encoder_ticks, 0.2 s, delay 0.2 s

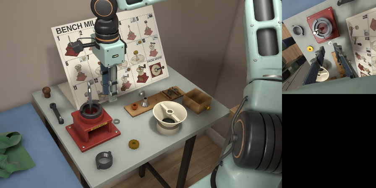R joints -137 -51 -103 105 -53 71 -34, 492 74 141, -1 -1 -100, 100 -7 -1, 33. Torso joints 424. Base. Camera -117 405 679, 63 -47 -62, -57 -82 5
488,1467,876,3246,1439,2855,1656,33,424,0,0,2048

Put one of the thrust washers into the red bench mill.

487,1398,801,3290,1344,2779,1625,33,424,0,0,2048
